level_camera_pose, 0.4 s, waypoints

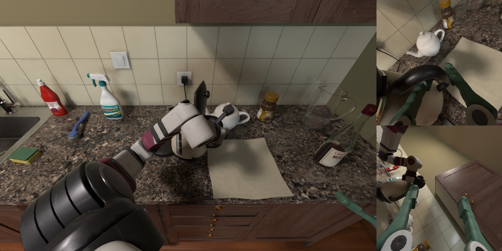R 366 308 159, -71 -48 51, 64 -75 18, 87. L 114 395 426, 43 58 69, 81 10 -58, 25. Camera 595, 0 66 75, 100 0 0
R592577290429452551564425518087 L529599357543558569581510442025

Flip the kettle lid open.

R592577289429452551564425518087 L511598376516558580594516469001
